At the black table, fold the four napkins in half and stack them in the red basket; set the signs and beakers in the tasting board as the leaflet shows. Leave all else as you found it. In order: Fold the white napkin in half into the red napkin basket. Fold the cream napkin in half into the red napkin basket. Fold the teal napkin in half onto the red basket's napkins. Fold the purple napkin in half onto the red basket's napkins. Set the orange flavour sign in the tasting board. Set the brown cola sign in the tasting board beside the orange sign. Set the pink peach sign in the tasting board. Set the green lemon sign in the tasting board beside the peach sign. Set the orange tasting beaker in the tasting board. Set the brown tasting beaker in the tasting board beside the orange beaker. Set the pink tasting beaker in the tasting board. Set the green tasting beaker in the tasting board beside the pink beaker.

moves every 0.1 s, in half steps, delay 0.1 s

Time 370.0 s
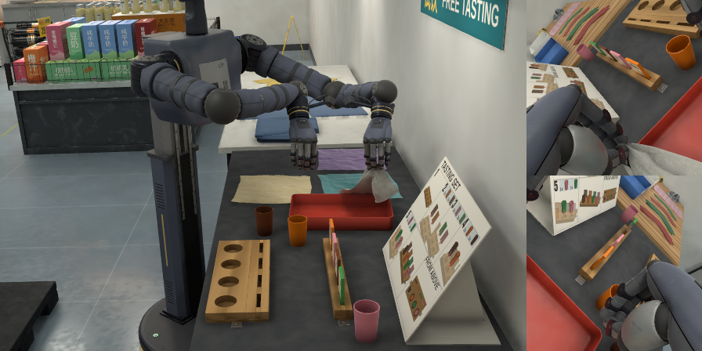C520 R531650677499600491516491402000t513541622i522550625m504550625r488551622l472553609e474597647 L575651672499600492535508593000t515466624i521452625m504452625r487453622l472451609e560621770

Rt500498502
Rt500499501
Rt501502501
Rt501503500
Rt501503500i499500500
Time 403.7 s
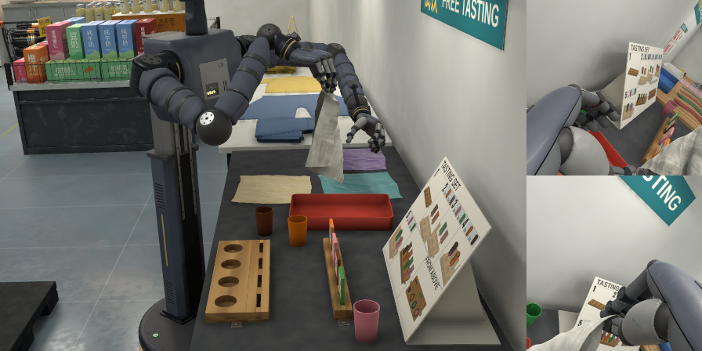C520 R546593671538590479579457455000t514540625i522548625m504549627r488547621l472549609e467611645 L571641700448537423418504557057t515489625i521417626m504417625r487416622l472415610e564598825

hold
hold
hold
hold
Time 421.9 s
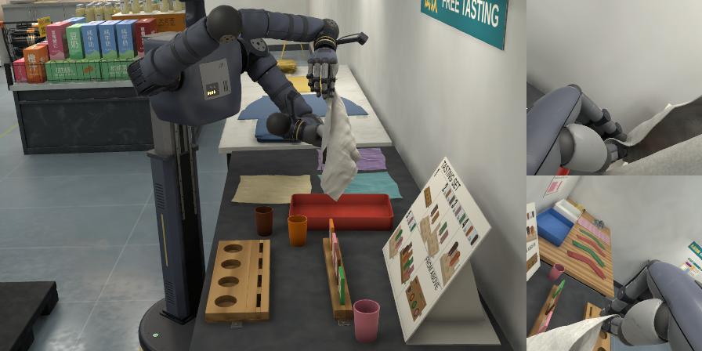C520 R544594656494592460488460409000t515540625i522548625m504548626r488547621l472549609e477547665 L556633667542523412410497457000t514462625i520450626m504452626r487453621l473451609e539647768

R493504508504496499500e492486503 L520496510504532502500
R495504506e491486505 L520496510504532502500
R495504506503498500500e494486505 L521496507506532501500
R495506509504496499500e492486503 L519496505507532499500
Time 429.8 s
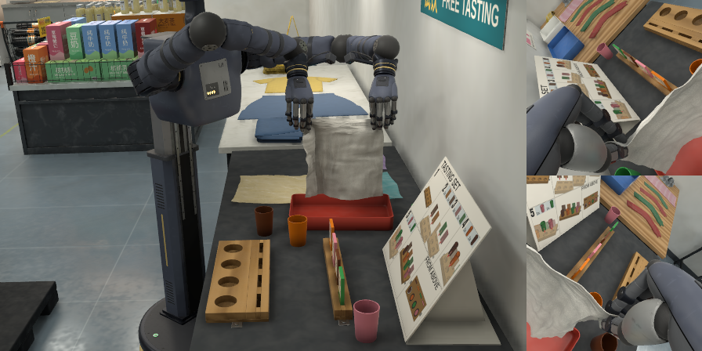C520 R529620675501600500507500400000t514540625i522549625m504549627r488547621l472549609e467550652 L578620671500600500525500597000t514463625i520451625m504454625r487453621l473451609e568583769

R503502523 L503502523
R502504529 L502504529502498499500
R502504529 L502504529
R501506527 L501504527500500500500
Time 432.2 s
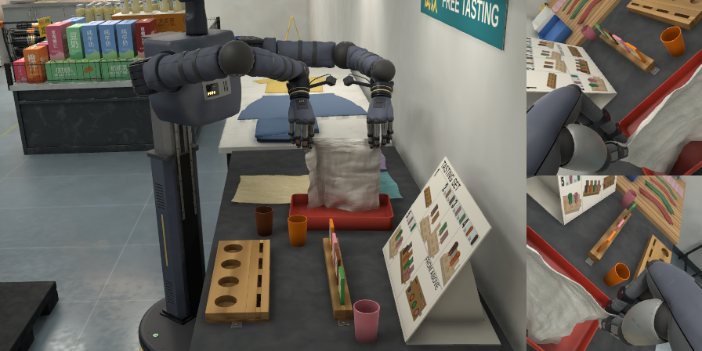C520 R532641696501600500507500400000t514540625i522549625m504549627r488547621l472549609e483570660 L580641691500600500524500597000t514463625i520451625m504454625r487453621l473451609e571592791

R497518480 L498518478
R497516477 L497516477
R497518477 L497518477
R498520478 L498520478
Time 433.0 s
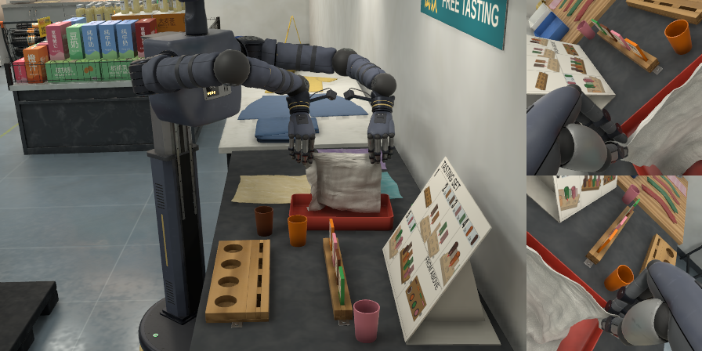C520 R531650687501600500507500400000t514540625i522549625m504549627r488547621l472549609e480574655 L579650683500600500524500597000t514463625i520451625m504454625r487453621l473451609e570597782

R497522480 L500522480
R498522481e493520488 L498522481
R498522481e493520488 L498520481
R498522481 L498520481
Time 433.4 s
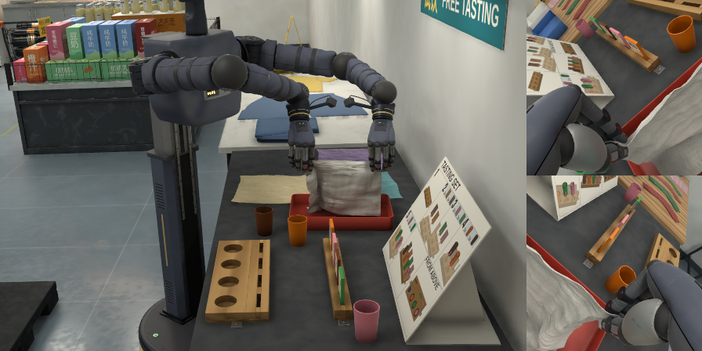C520 R530655683501600500507500400000t514540625i522549625m504549627r488547621l472549609e479577652 L579655679500600500524500597000t514463625i520451625m504454625r487453621l473451609e569599778

R498522481 L498522481
R498520481 L498522481
R498520481 L500520480
R498522481 L498522481
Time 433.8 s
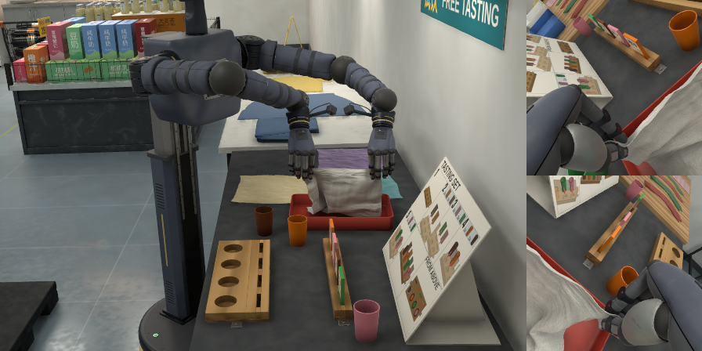C520 R530659679501600500507500400000t514540625i522549625m504549627r488547621l472549609e477580650 L578659675500600500524500597000t514463625i520451625m504454625r487453621l473451609e567602773

R497522480 L498522481
R497520480 L498520481
R498520481 L500520480
R499522483 L498522481
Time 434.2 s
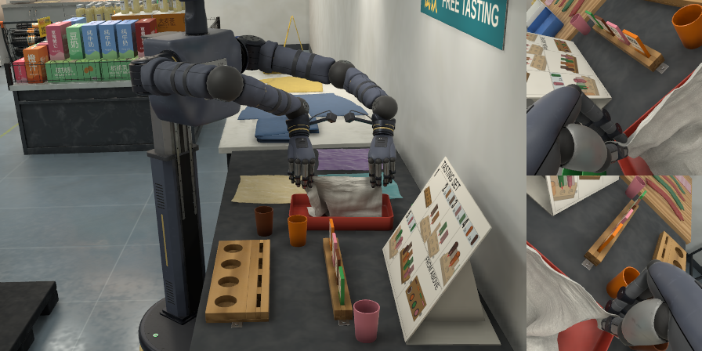C520 R530664674501600500507500400000t514540625i522549625m504549627r488547621l472549609e476583648 L578664670500600500524500597000t514463625i520451625m504454625r487453621l473451609e565604768

R498522481 L498522481
R498520481 L498520481
R499516483 L501516484
R499514488 L499514488
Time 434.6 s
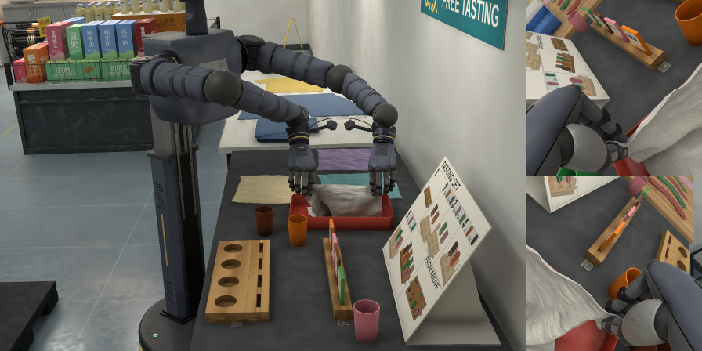C520 R529669670501600500507500400000t514540625i522549625m504549627r488547621l472549609e474586647 L578669666500600500524500597000t514463625i520451625m504454625r487453621l473451609e563607763

R499510493 L499510493
R499506496 L499506496
hold
hold
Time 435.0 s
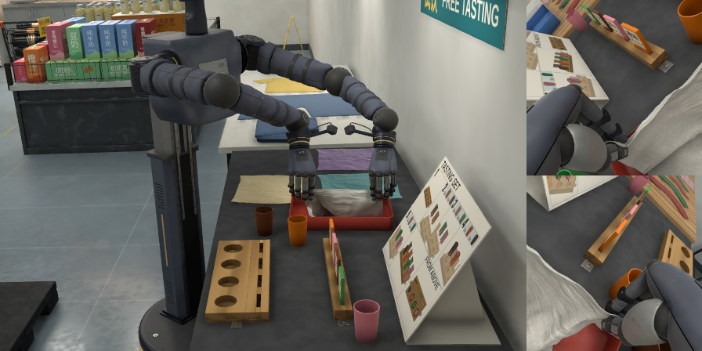C520 R529671668501600500507500400000t514540625i522549625m504549627r488547621l472549609e474587646 L578671664500600500524500597000t514463625i520451625m504454625r487453621l473451609e561608760

hold
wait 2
R500500503498500501500 L501500502
R501500507 L501500504
R500502513498500501500 L501500512497500500500e510494513
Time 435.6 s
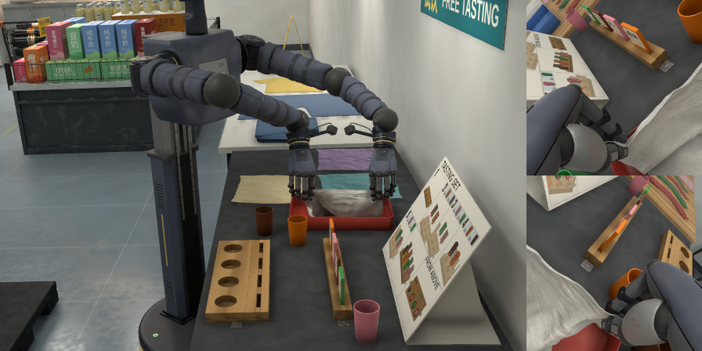C520 R529671669500600500507500400000t514540625i522549625m504549627r488547621l472549609e474587646 L578671664500600500524500597000t514463625i520451625m504454625r487453621l473451609e561608761

R500502520496500501500e518498517 L501502517496502501500
R501504524 L503504520496504501500
R502504526496500501500 L503506523496504501500
R501506527496500501500 L501508524494504499500
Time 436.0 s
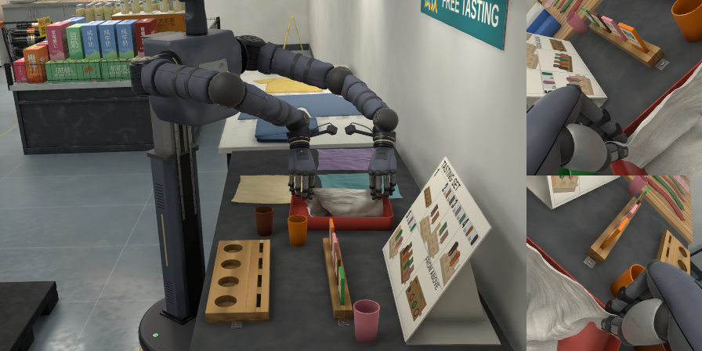C520 R530672673500600497507497400000t514540625i522549625m504549627r488547621l472549609e477587649 L578672668500600497526503597000t514463625i520451625m504454625r487453621l473451609e563608765

R501508527493500501500 L501508524493504501500
R502510526493500501500 L503508523493502501500
R502510526493500501500 L503510523494502502500
R503510523 L503512523496502501500
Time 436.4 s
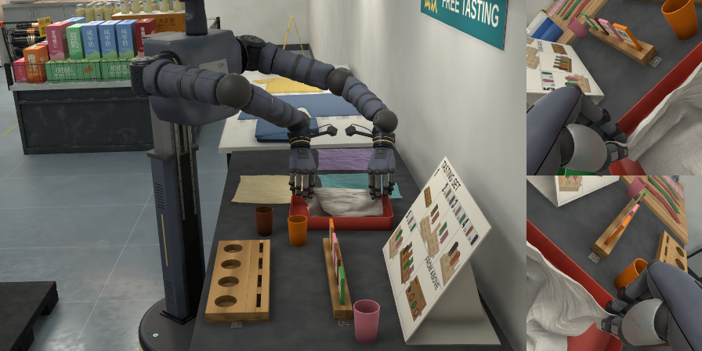C520 R530674678499600492507492401000t514540625i522549625m504549627r488547621l472549609e481589654 L579674673500600493528507596000t514463625i520451625m504454625r487453621l473451609e565611771

R503512523496500501500e513522520 L500514523494502499500
R503514523493500501500e510532520 L502512522494502499500
R501514524e510530520 L500512520494502502500
R503514523496500501500e507530519 L500514520494502502500
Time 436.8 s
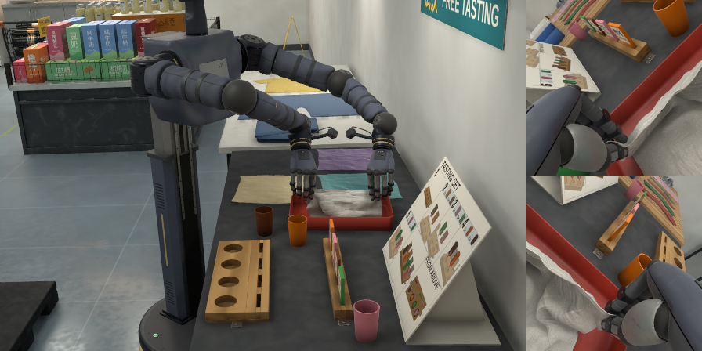C520 R531676683499599488507488401000t514540625i522549625m504549627r488547621l472549609e484594659 L579676677499599489529511595000t514463625i520451625m504454625r487453621l473451609e565613777

R502516522496500501500e507532519 L500516520494504499500
R502516522494500499500e507528519 L502516519494502499500
R502516522494500499500e507532522 L500518520496502501500
R503516520496500501500e506528521 L500516520496502501500
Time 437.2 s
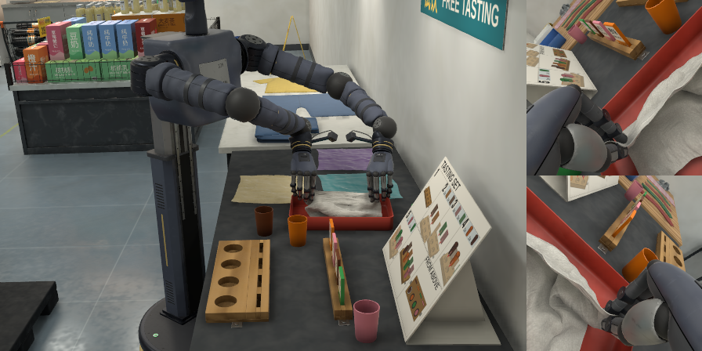C520 R531680688498599484507485401000t514540625i522549625m504549627r488547621l472549609e486601663 L579680681498599484531515594000t514463625i520451625m504454625r487453621l473451609e565616782

R502518519496500501500e504530522 L501516517496502501500
R501518517496500501500e503532520 L498518517496502501500
R502518519496500501500e502532522 L499518516497502500500
R502518516e502528519 L499518516497502500500
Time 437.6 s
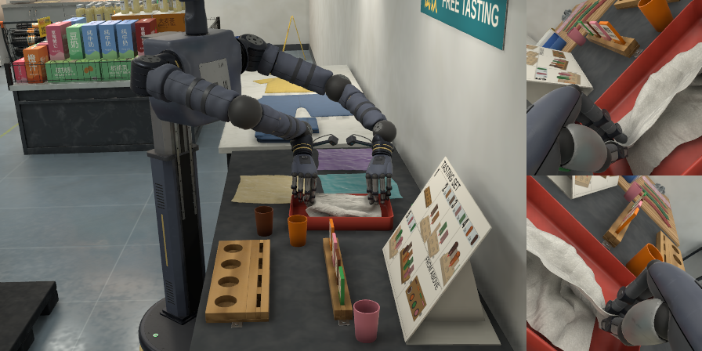C520 R532683692497598481507482402000t514540625i522549625m504549627r488547621l472549609e487607668 L579683685498598481532518593000t514463625i520451625m504454625r487453621l473451609e564619786

R501514512497500500500e498524514 L501514512497502500500
R502510509e497522510 L499510508497502500500
R501506507e496518505 L498506504
hold
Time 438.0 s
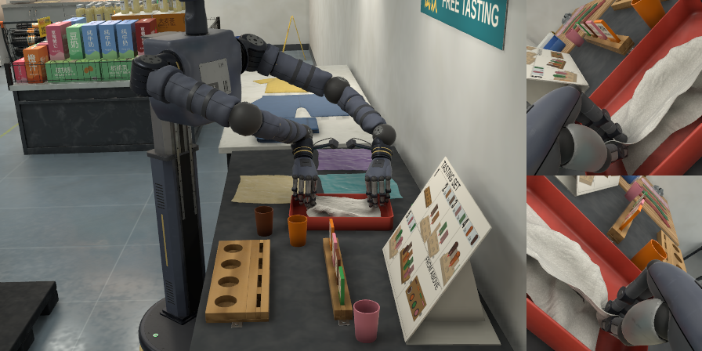C520 R533686694497598480507480402000t514540625i522549625m504549627r488547621l472549609e487613671 L579686687498598480534520592000t514463625i520451625m504454625r487453621l473451609e563621788

hold
hold
Ri498490496m500493496 Lt503478492r500499500
Rt502513495i499498499m500499498r499505501l499505501 Lt502485494i500504498m500498499r500495501l499495500
Rt501498498i500509500m500510500r500510500l499512501 Lt501500498i501491501m499486501r500490501l498489501
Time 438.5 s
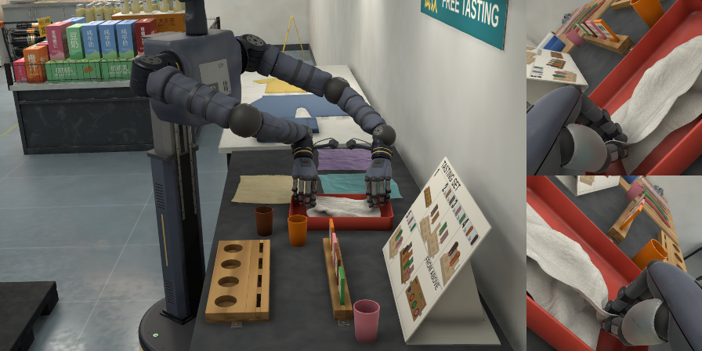C520 R533686694497598480507480402000t514540625i521549625m503549626r488547621l472549609e487614671 L579686688498598480534520592000t514463625i520451625m504454625r487453621l473451609e563622789

Rt501487499i500516501m501514500r499522502l500518501 Lt501510499i501488500m500482501r500482501l499482501
Rt501485500i500516500m501516499r500515500l501512500 Lt501514500i500485500m500486500r500487500l500484500
Ri500513499r500510499l501507499 Lt500511501i500488500m500490500r501493499l501491499
Rt500495500i500505499l501504499 Lt500504500i500493500m500495500r501495499l501496499
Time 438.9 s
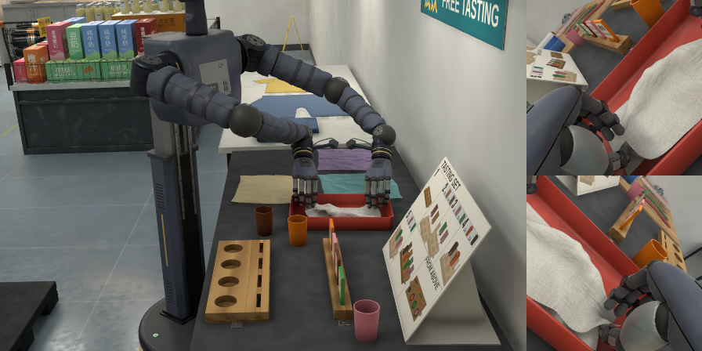C520 R533686694497598480507480402022t515528624i521565626m504564625r487566622l472566610e487614671 L579686688498598480534520592021t515472624i521436625m504436625r487436622l472432610e563622789

Rt500499500 Li500498500r500496500
hold
hold
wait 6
R500500500498500501500
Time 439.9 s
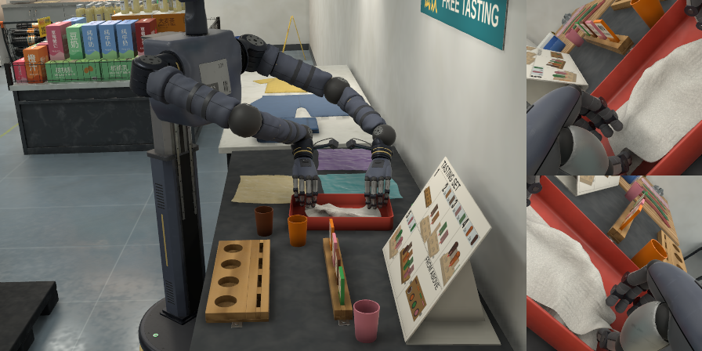C520 R533686694497598480507480402027t515526624i521568625m504568625r487568621l473569609e487614671 L579686688498598480534520592026t515474624i521432625m504432625r487432622l473430609e563622789

R498498501 L500498500498500501500
R498496501498498501500e496512501 L500494503498502501500
R500488503496498501500e496512501 L501488504497502502500
R501482504494500499500e499508506 L501480504494500502500
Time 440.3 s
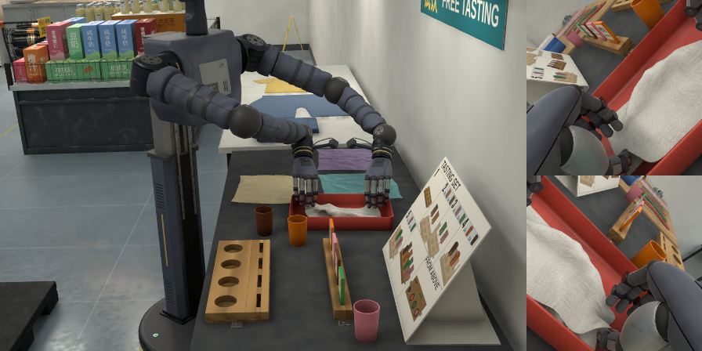C520 R532686694496598478508479403027t515526624i521568625m504568625r487568621l473569609e486615671 L579686688497598479534521592026t515474624i521432625m504432625r487432622l473430609e563622789

R501478507494500499500e505496506 L499478508
R500476510e506488505 L500476510
R500476513e509482505 L500476510
R500476513e512472506 L503476513
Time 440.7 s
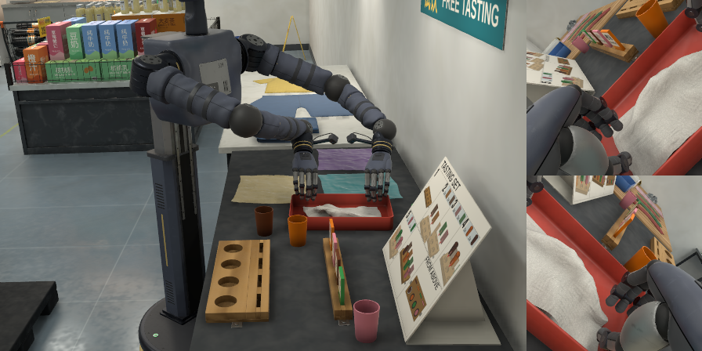C520 R533681696497597475508476403027t515526624i521568625m504568625r487568621l473569609e487614672 L579681689496597476534524591026t515474624i521432625m504432625r487432622l473430609e564621792

R499478511e513470507 L503478513
R499476511e512470506 L501476512
R497476510e508472501 L502476509
R499474506e507472499 L501476504
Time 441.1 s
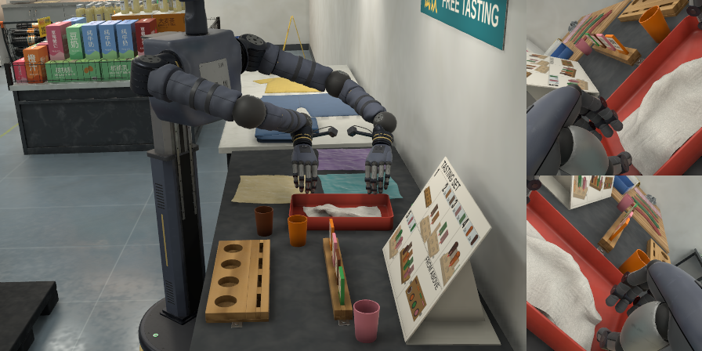C520 R533676699497597475508476403027t515526624i521568625m504568625r487568621l473569609e490608674 L580676692496597476534524591026t515474624i521432625m504432625r487432622l473430609e565618796

R498474501503500500500e504476495 L503474500502500499500
R497476500506500501500e500482490 L503474500504500499500
R497476500507500499500e495480481 L502474499507500499500
R497476500509500498500e494486479 L502476496509500498500
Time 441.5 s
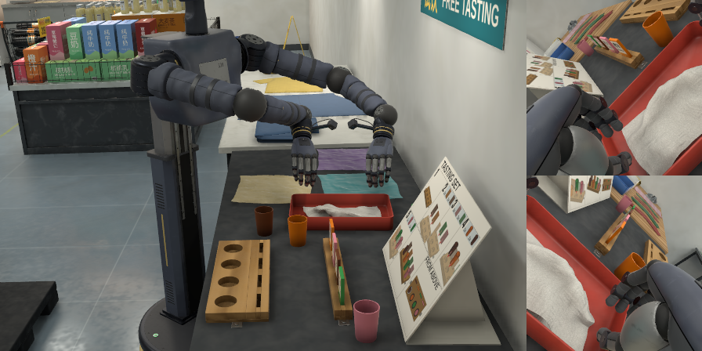C520 R532671699497597478508478403027t515526624i521568625m504568625r487568621l473569609e490603672 L580670692496598478534522592026t515474624i521432625m504432625r487432622l473430609e566614797

R496476498510500500500 L502478496509500498500
R496480498510500500500 L502480499509500498500
R499486498507500499500 L502484499507500499500
R500492500 L502492499
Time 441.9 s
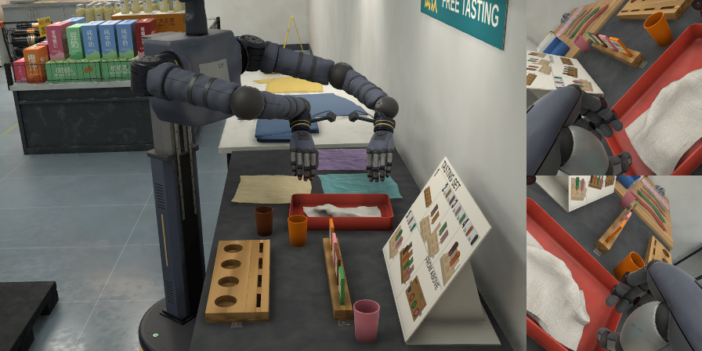C520 R532666699498599485508485401027t515526624i521568625m504568625r487568621l473569609e489601668 L581666692498599485534515593026t515474624i521432625m504432625r487432622l473430609e568610795

L500498500503500500500
hold
L500500500
hold
hold
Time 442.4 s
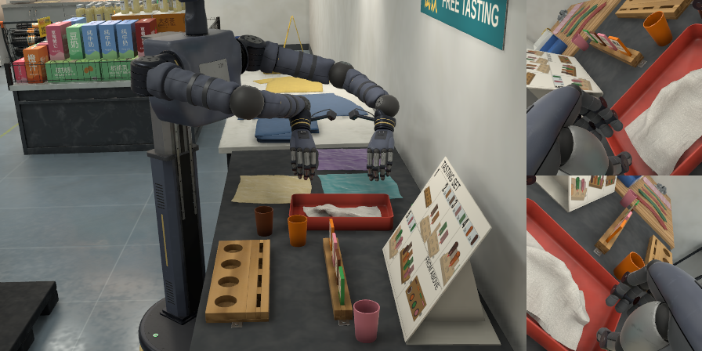C520 R532665699498599485508486401027t515526624i521568625m504568625r487568621l473569609e489600667 L581665692498599486534514593026t515474624i521432625m504432625r487432622l473430609e568609794

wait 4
R496498495502498499500t500491500i500509500m500509500r501509500l500509500 L494498499500498500500t500495500i500505500m500505500r500505500l500505500
R493494491503496500500t500483500i500517500m500517500r501513501l500518500e489506483 L492498499502494499500
R488484481504492499500t500476500i500524500m500524500r501519501l499523498e481506469 L483498498502488499500t500495500i500505500m500505500r500505500l500505500
R482478473507488499500r500515501l500516498e473492452 L476496496503484498500t500496500i500505500m500505500r500505500l500506500
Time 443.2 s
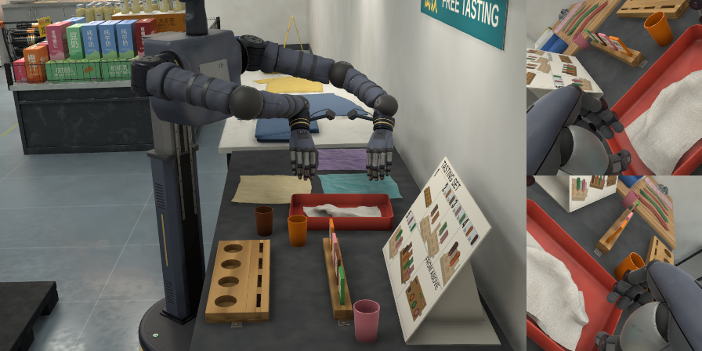C520 R531665698498599486509486401044t515518624i521576625m504576625r488576622l472579609e487600666 L580665692498599487532513594019t515470624i521436625m504436625r487436622l472434609e568609794

R477472464507484499500r500512499e468470442 L468496494506478498500t500496500i500505500m500505500r500505500l500506500
R472468461508482501500i500502500e464460440 L465496491506476498500t499496500i500506500m500505500r500505500l500505500
R471468459508482501500 L464496493505474496500t499496500i500504500m500504500e506472501
R471470459507480499500 L465498494506474498500t500498499i500502499m500501499
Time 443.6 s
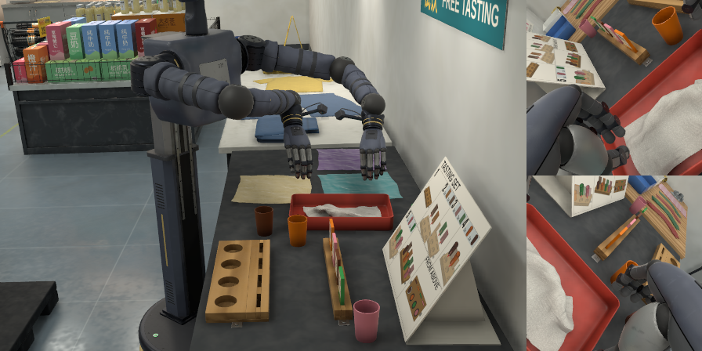C520 R526659692499600491520492402078t515500624i521593625m504593625r488593622l473594608e481596654 L574665691502599490518510598009t515465624i521442626m504442625r487442622l472441609e569605796

R471470459506480501500 L464496493506474498500t501493498i500504498m500503499
R468474459506482501500 L463500491506474498500t500499500i500501500m500501500
R467476457506482501500 L465498491504474499500t500496499i500502500m500502500
R465478458506480501500 L465500491504472499500t501493498i500503499m500502499
